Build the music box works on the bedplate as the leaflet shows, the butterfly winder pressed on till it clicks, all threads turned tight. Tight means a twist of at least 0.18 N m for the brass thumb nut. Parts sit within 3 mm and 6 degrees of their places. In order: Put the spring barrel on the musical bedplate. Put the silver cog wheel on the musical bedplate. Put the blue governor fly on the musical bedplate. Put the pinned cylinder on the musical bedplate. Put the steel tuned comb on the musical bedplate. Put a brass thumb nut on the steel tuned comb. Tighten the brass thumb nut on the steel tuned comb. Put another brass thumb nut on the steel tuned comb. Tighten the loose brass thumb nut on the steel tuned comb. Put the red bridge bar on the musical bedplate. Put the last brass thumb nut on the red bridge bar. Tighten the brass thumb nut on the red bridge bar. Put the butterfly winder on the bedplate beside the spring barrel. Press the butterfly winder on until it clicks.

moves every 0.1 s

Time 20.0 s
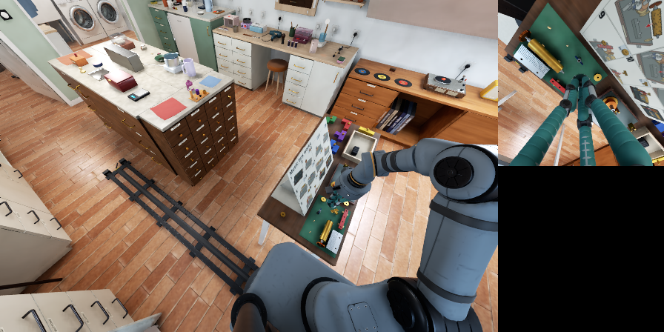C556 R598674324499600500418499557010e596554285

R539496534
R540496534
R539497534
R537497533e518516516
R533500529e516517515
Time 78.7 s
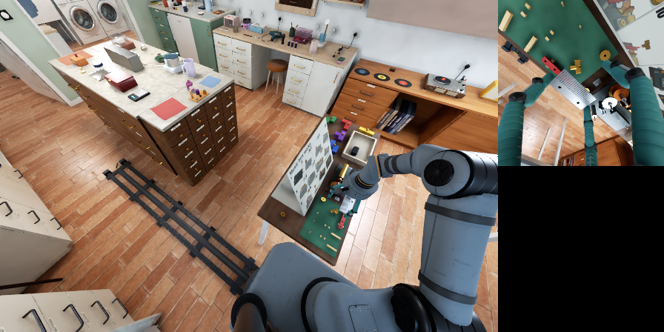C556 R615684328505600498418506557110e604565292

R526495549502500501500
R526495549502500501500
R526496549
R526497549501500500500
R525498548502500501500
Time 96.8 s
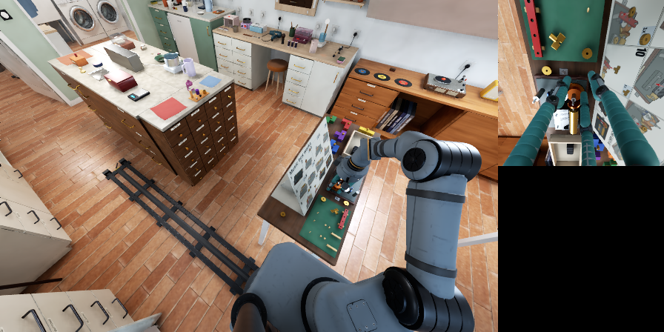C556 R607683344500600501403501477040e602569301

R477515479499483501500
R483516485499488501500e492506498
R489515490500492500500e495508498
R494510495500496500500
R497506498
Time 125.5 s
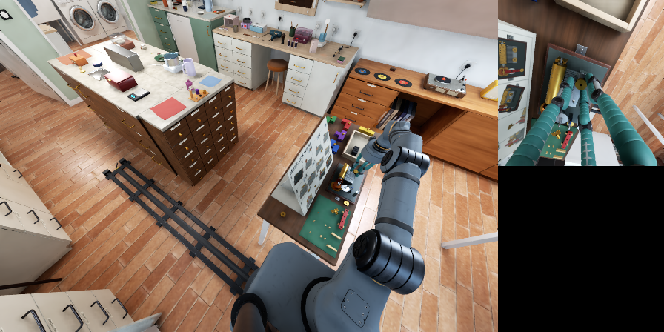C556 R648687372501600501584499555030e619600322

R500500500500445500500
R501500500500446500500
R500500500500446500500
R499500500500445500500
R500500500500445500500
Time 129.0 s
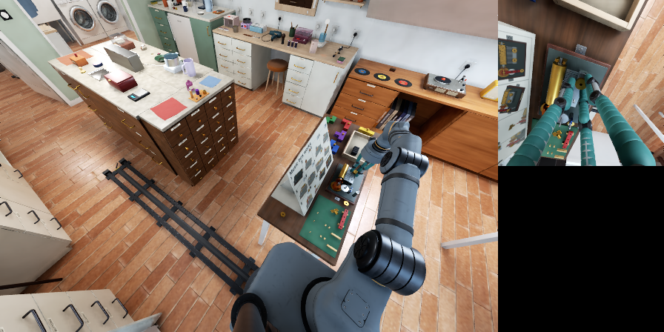C556 R648688372500600500592500540024e619601322

R500501500500528500500
R500500500500496500500
hold
hold
hold
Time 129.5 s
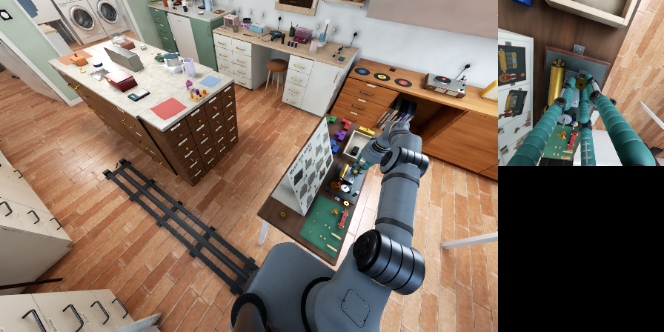C556 R648688372500600500592500538023e619601322

hold
R500500500500510500500
R500500500500518500500
R500500500500515500500
hold
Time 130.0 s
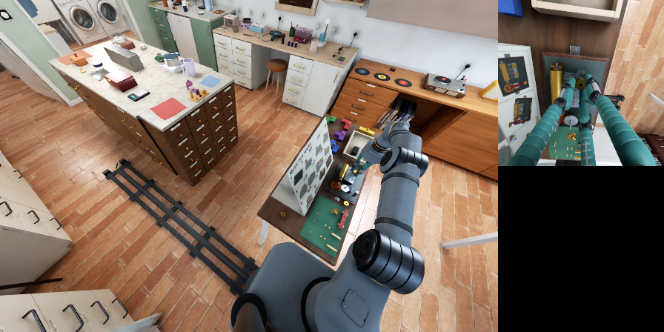C556 R648688372500600500597500523023e619601322

hold
R500500500500502500510
hold
hold
hold
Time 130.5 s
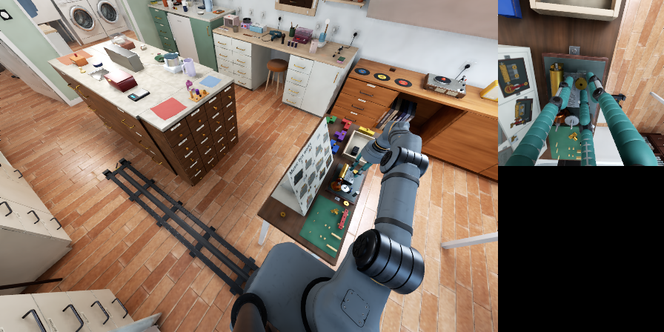C556 R648688372500600500598500522034e619601322

R500499500
R500494500
R499488499
R495481495500497500500
R490477491500493500500
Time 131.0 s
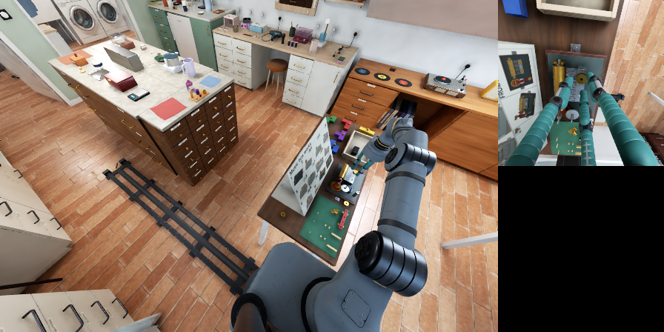C556 R647682371501600500597499525034e619596321

R482478482500486500500
R475483474500478500503e493459474
R468490467500469501500
R465496462499462501500
R462501460499456500500
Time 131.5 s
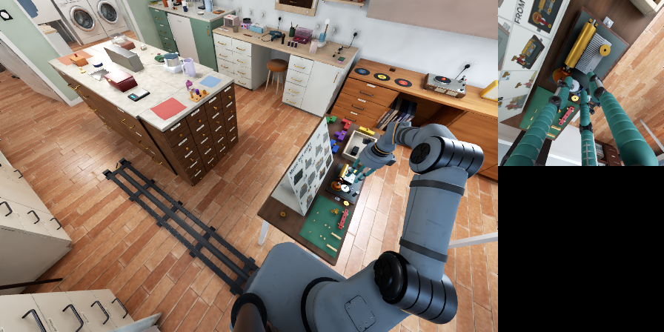C556 R631675355501600501571498570037e614574308

R460504460499453500500
R460504459498452501500
R461504459498451501500
R461505459498451501500
R461505459499451501503
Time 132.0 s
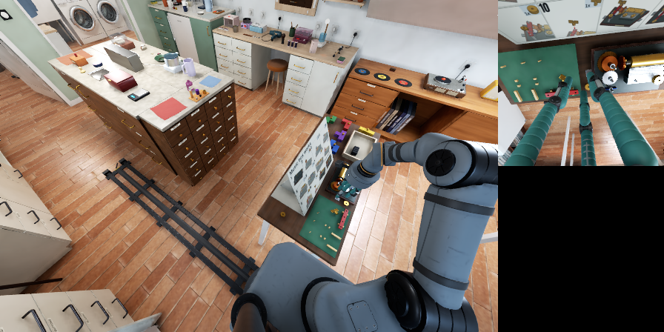C556 R611677333501600501488499599037e604562294

R461504460499451501500
R460504460499451501500e480488480
R461504460498451501500e480491482
R461505460498451500500e479492484
R460504461499451500500e476491486
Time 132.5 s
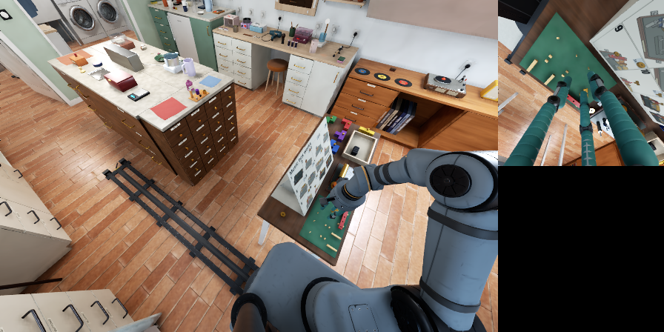C556 R590680312501600501414500550040e592555282

R459505463499451501500e475495490
R456506470499452501500e472497495
R454508478499452501500e469501501
R452510492499451500500
R451511505499452500500
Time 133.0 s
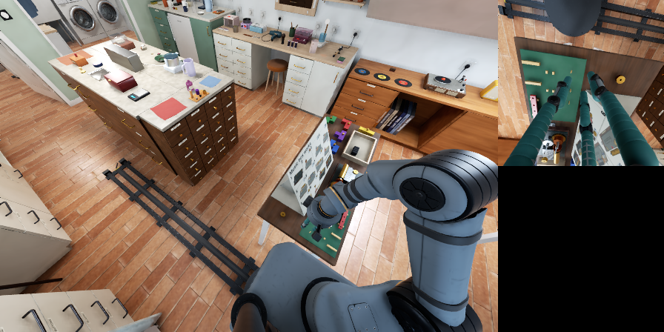C556 R566684300500600501407501463040e576554280

R453512516499458500500
R456512524499464501500
R463513526499472501500
R471513524500480501500
R479512519501488501500
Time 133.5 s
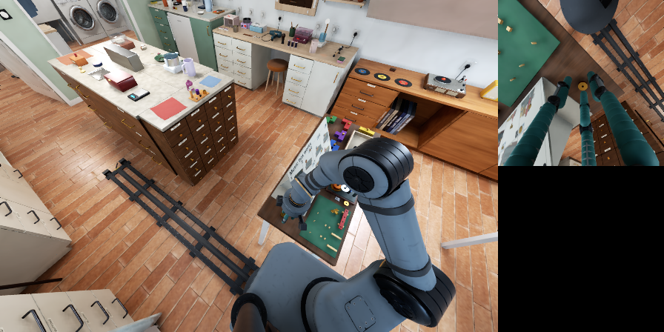C556 R546690312500600500440500420040e560561293

R487509512501494500500
R493506507
R496503504
hold
R500500500
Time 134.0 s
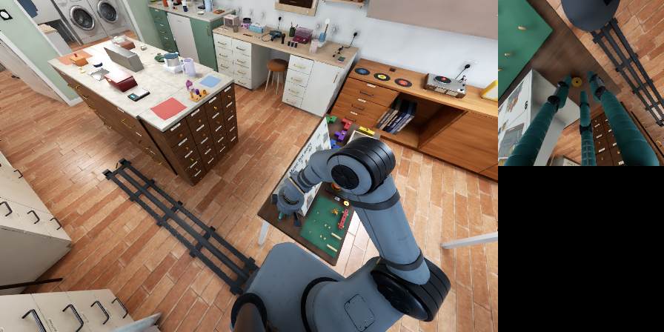C556 R543693315500600500443500418040e556565296

hold
hold
R501506499
R501513499500499501500
R501514499
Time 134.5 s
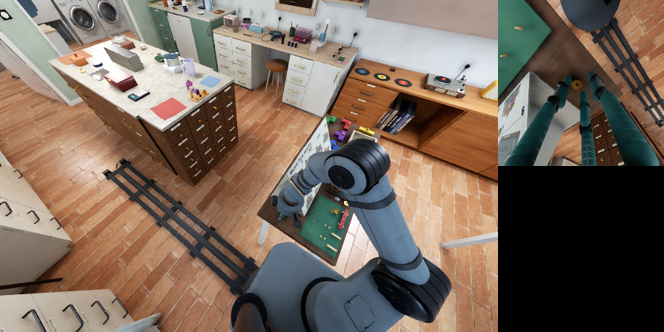C556 R543696314499600500444500417040e556567297

R501511500
R500507500
R500504500
hold
hold
R500500500500500500486
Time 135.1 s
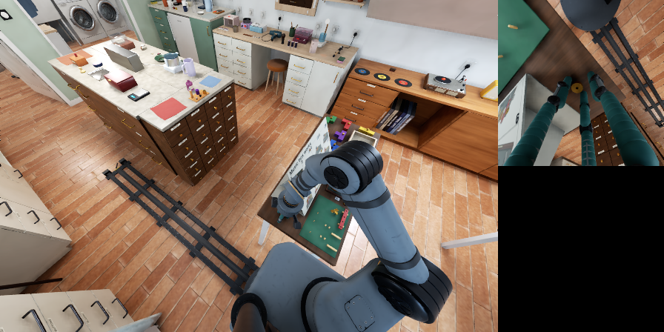C556 R543699314499600501444500417040e555569298

hold
hold
hold
hold
hold
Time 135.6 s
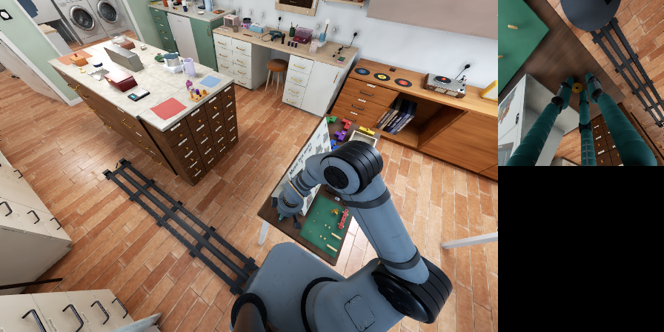C556 R543699314499600500444500417030e555569298

hold
R500500500500500500506
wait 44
R500494500
R502488498
R508484492500499500500
R515482484500498500500
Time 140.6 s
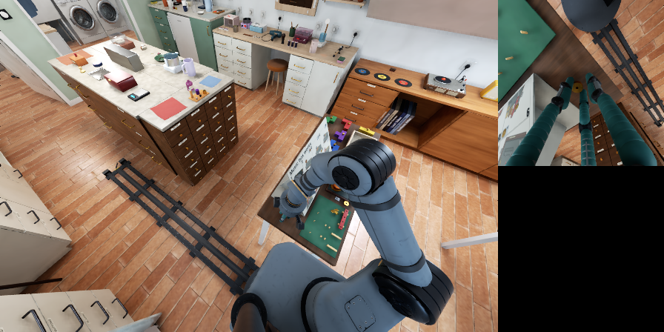C556 R545694312499600501444500417030e557566296

R522482477500497500500
R529484471499495500500
R536487470499492500500
R541488473500491499500e530487474
R545489483500491499500e535491476
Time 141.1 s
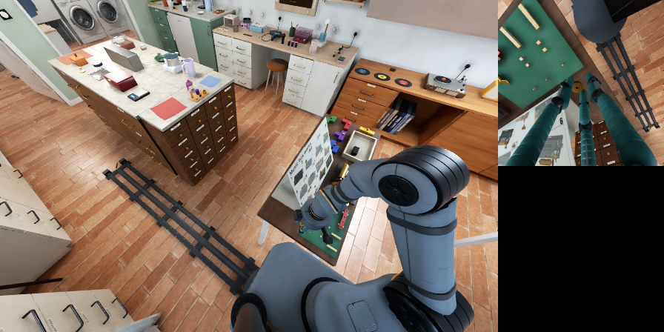C556 R563686298499600501455501410030e570556284

R547490494499490499500e537494483
R547493508499490499500e536497492
R546494521500489499500
R544495529500489499500
R542495535500489499500
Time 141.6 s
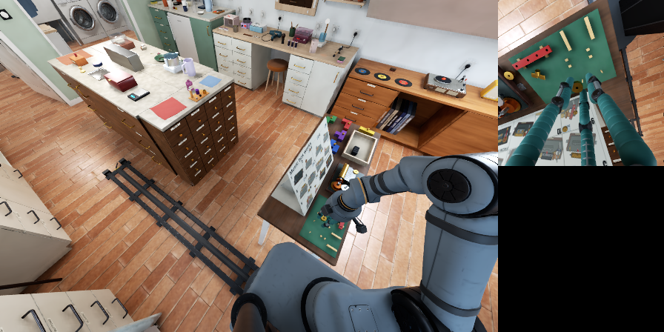C556 R587682306498600500473500404030e589554281

R541496538500489499500
R541496540501489499500
R540497539501490498500
R540496540501490498500
R540496540501489499500
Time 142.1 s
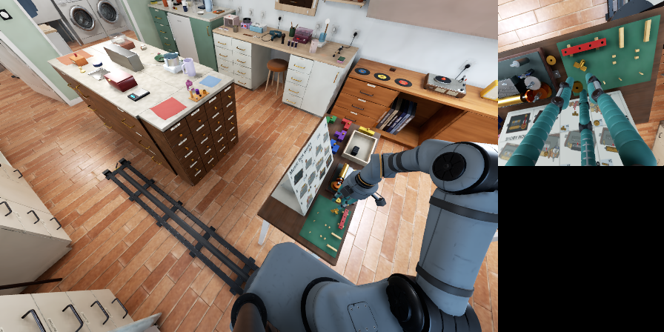C556 R609679327499600500493500400030e602559290

R539496540501489499500
R539497539501489499500
R539496539501490499500
R539497539501491499500
R537499538501492499500
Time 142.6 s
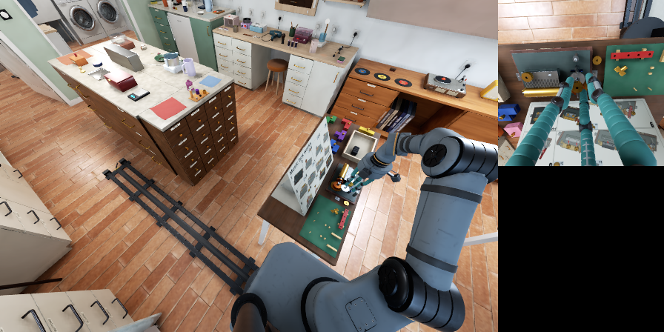C556 R630678348498600500511500401030e613568301

R532505532501493499500
R525510526501495499500
R517512518
R510511511501499499500
R505507506
